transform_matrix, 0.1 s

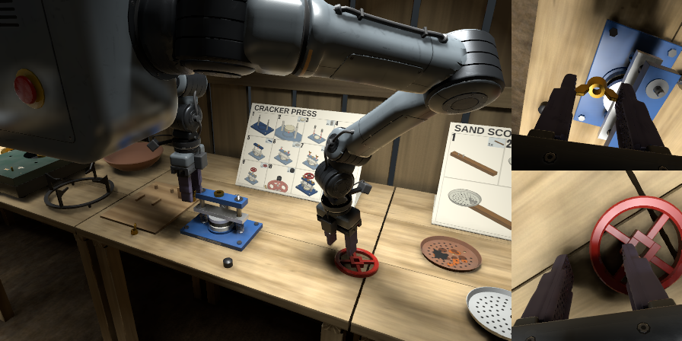R 405 -346 38, 23 -10 -97, -40 -92 0, 50. L 323 38 144, 0 0 -100, 99 11 0, 41. Base. Camera -368 -486 595, 82 40 -42, 43 -90 -2
right matrix: 0.889 -0.398 0.228 0.405 -0.385 -0.917 -0.099 -0.346 0.249 0.000 -0.969 0.038; gripper: 0.050
left matrix: -0.113 0.994 -0.001 0.323 0.994 0.113 0.002 0.038 0.002 -0.001 -1.000 0.144; gripper: 0.041
base: 0.000 0.000 0.000

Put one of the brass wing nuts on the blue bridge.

right matrix: 0.889 -0.397 0.228 0.405 -0.385 -0.918 -0.099 -0.346 0.248 0.000 -0.969 0.038
left matrix: 0.174 0.985 -0.001 0.338 0.985 -0.174 0.002 0.012 0.002 -0.001 -1.000 0.154; gripper: 0.001
